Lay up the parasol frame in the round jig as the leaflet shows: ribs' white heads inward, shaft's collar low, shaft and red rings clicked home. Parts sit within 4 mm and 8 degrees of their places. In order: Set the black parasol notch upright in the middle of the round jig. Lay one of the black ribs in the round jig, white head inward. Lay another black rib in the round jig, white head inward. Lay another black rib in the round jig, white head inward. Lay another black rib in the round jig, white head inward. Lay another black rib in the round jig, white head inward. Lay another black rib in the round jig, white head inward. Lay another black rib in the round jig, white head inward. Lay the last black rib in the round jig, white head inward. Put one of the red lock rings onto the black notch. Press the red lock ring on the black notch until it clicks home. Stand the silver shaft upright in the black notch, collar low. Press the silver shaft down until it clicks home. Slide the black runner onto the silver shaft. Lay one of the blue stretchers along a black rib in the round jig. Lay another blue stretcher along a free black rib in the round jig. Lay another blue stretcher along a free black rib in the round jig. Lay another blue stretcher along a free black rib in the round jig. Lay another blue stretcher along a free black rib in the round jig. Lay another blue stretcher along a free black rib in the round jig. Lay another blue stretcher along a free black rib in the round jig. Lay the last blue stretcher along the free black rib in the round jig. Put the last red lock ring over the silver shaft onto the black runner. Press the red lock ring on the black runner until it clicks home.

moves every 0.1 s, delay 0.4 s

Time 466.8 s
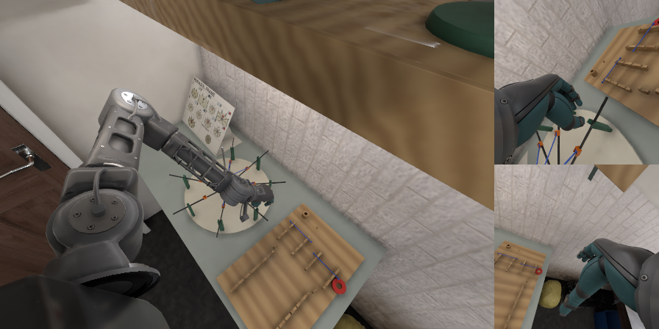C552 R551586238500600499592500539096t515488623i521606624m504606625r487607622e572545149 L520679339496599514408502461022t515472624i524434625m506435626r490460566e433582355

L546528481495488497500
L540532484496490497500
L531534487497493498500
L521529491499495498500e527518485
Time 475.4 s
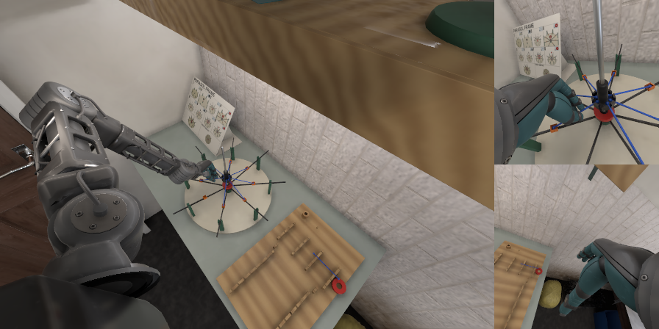C552 R551586238500600500592500539096t515488623i521606624m504606625r487607622e572545149 L463687380531595497491500400003t514463625i524445626m506445626r490459561e398568340

L512471473500504501500r500500503
L521473463501507503500
L532480457501509504500
L539487456500510504500
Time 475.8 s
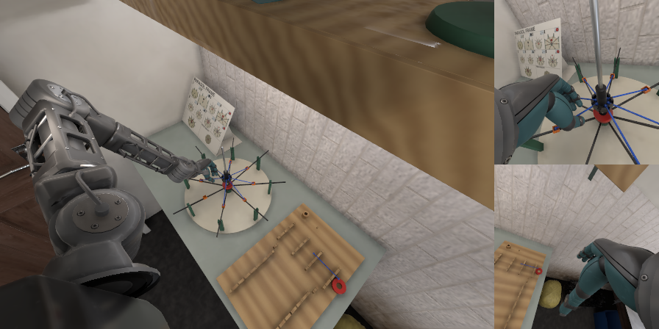C552 R551586238500600500592500539096t515488623i521606624m504606625r487607622e572545149 L464681377531595497489501401021t515471624i524435625m506435625r490460564e395563337

L544494457500510504500
L547499459501509504500
L549504460501509503500
L550507462501509503500
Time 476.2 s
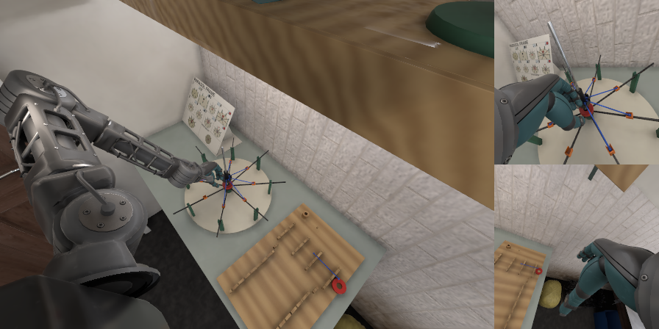C552 R551586238500600500592500539096t515488623i521606624m504606625r487607622e572545149 L475672361526597495478501402021t515471624i524435625m506435625r490459566e395560337

L550509463501510503500
L551510464501509504500
L552512465501509504500
L552513465501509503500
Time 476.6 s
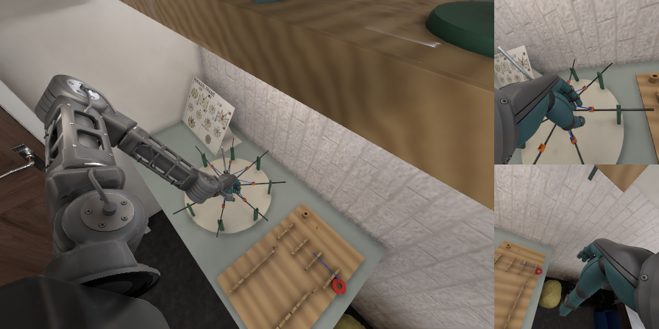C552 R551586238500600499592500539096t515488623i521606624m504606625r487607622e572545149 L493673344520598494466501406021t515471624i524435625m506435625r490459566e408569346

L551514466502509503500e560533508
L551515467502508503500e562530503
L552516468502509503500e562528497
L551517468502509503500e560526492
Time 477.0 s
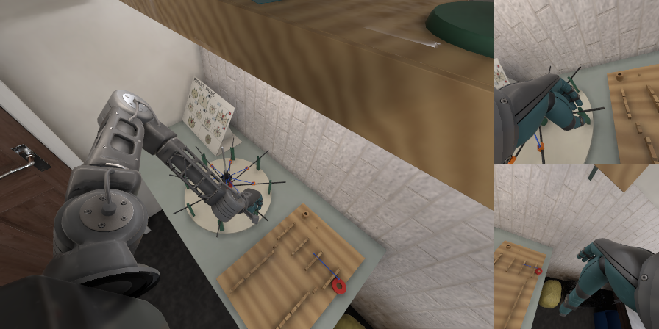C552 R551586238500600499592500539096t515488623i521606624m504606625r487607622e572545149 L513677330514599493454500411021t515471624i524435625m506435625r490459566e429583354

L551518468502509503500e558525487
L551518468502508503500e556523483
L552519468502508502500e554521478
L551519469502509502500e552519474
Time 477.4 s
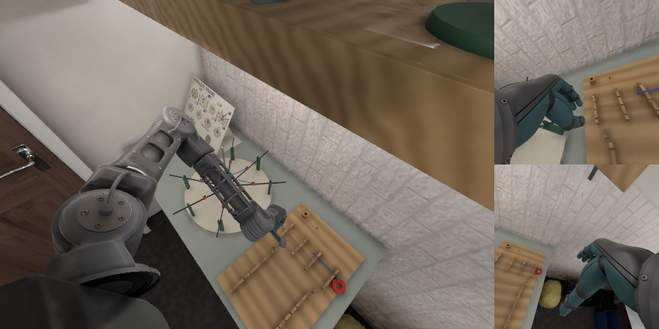C552 R551586238500600499592500539096t515488623i521606624m504606625r487607622e572545149 L533684316509599494444500417021t515471624i524435625m506435625r490459566e454595353

L551520469502509502500e549517471
L550521470502509503500e546516468
L546520472502508502500e541515466
L539519475502506501500e534513468
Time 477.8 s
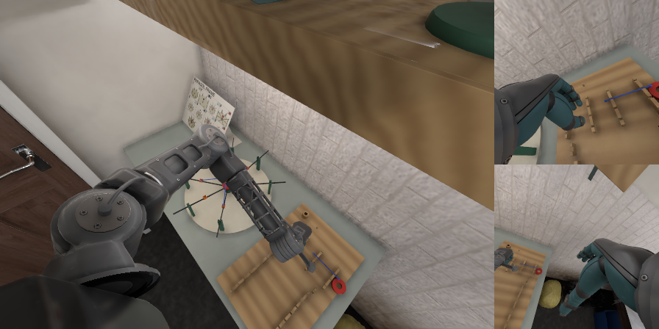C552 R551586238500600499592500539096t515488623i521606624m504606625r487607622e572545149 L553692303504600496435500424021t515471624i524435625m506435625r490459566e476604344

L528514482501504501500
L517509489
L508504496
hold
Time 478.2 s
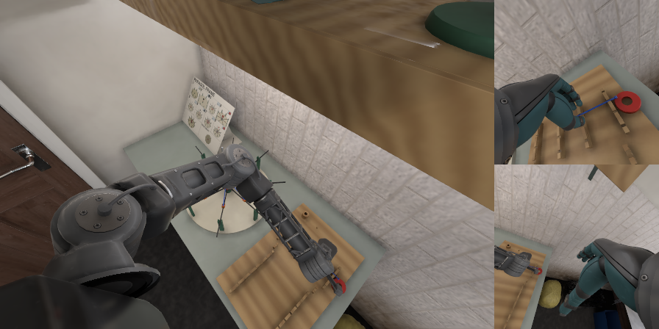C552 R551586238500600499592500539096t515488623i521606624m504606625r487607622e572545149 L572700292501600498427499432021t515471624i524435625m506435625r490459566e493610331

hold
hold
hold
hold
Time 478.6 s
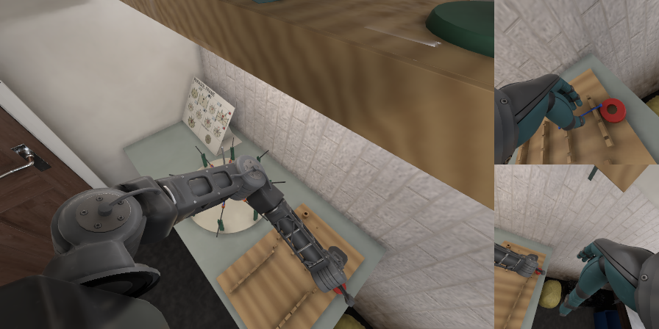C552 R551586238500600500592500539096t515488623i521606624m504606625r487607622e572545149 L576703289500600499426499433021t515471624i524435625m506435625r490459566e497611327

hold
L500505501t500494500i500505500m500505500
L500510501
L499513500i500505500m500506500
L500510499t500495500i500505500m500506500
L500506500t500496500i500505500m500506500
Lt500495500i500505500m500506500
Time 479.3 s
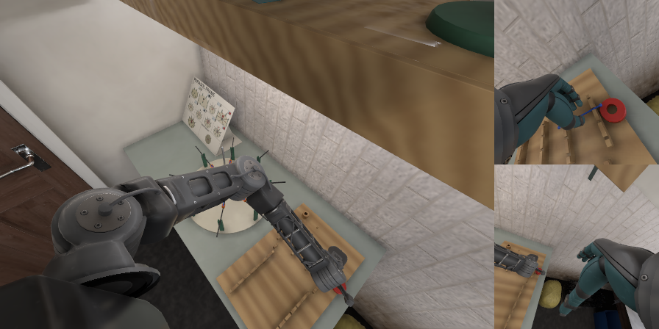C552 R551586238500600500592500539096t515488623i521606624m504606625r487607622e572545149 L576704289500600499426499433014t515467625i524439625m506438626r490459566e496612326

Lt500495500i500506500m500506500
Lt500499500m500501500
Lt500495498i499501499m500502498r500500499
L500501500r500500497
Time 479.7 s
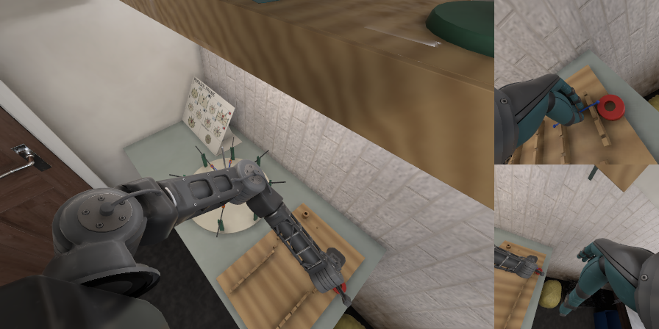C552 R551586238500600500592500539096t515488623i521606624m504606625r487607622e572545149 L576707289500600499426499433003t515463625i524444626m506445626r490459566e497614325

Lt500492498i499502499m499505498
Lr500500497
hold
hold
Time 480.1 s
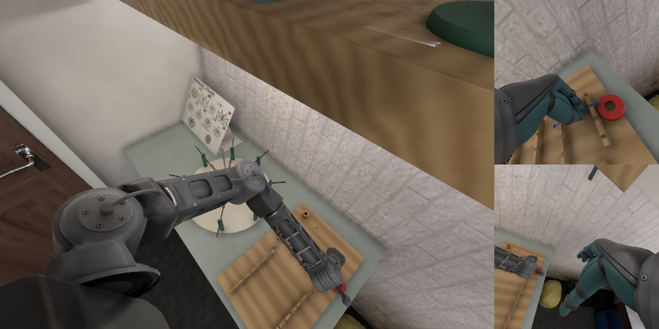C552 R551586238500600500592500539096t515488623i521606624m504606625r487607622e572545149 L576707289500600499426499433001t515462624i524446625m507446625r490459565e496614325

hold
L500496500
L499491501
L498486502500499499500
L494483505500498499500
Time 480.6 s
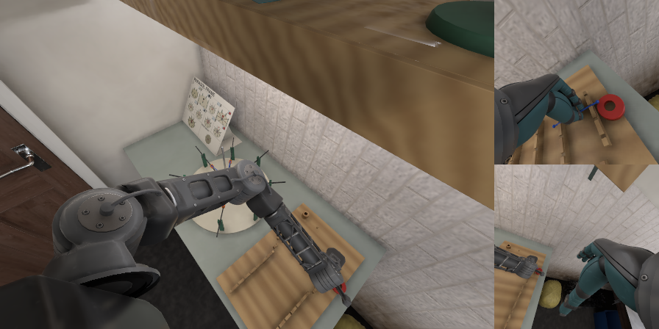C552 R551586238500600500592500539096t515488623i521606624m504606625r487607622e572545149 L576707289500600499426499433000t515461625i524447626m506446626r490459562e497614325

L485474510499494499500e489486519
L474466518499489498500e480482527
L464463526498484497500e470482532
L456466530497481497500e463485532
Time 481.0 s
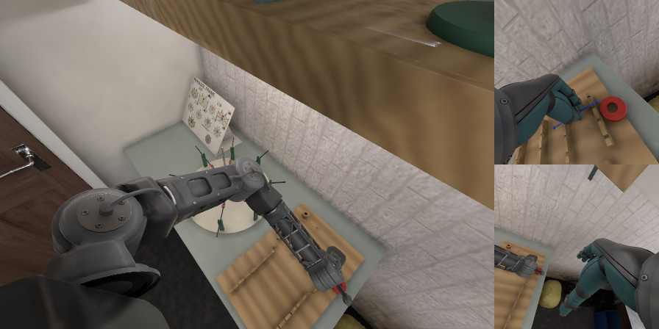C552 R551586238500600500592500539096t515488623i521606624m504606625r487607622e572545149 L575702290501600499427500432000t515461625i524446626m506447626r490459562e495612328

L451471533497479497500e458486531
L449475535497479496500e455486527
L448479536498479496500
L447482536498479496500
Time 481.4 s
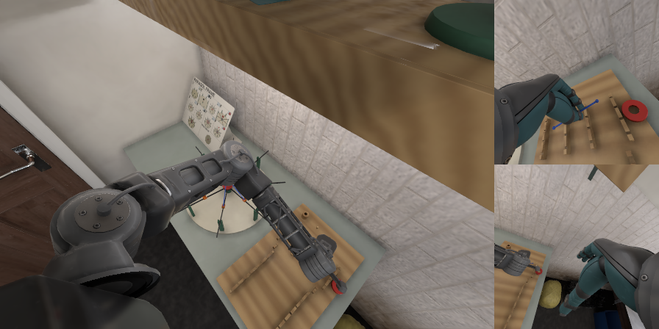C552 R551586238500600500592500539096t515488623i521606624m504606625r487607622e572545149 L562689299505600496441500419000t515461625i524446626m506447626r490459562e484606339

L447486536499479496500
L446488536499479496500
L446489537499479496500e451478510
L445491537499479495500
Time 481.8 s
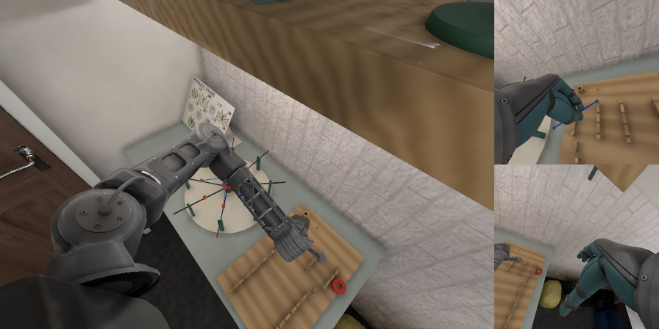C552 R551586238500600500592500539096t515488623i521606624m504606625r487607622e572545149 L542679314512599496467500406000t515461625i524446626m506447626r490459562e465600350

L446493537500479495500
L445495536501479496500
L445496537501479496500
L445498537501479496500
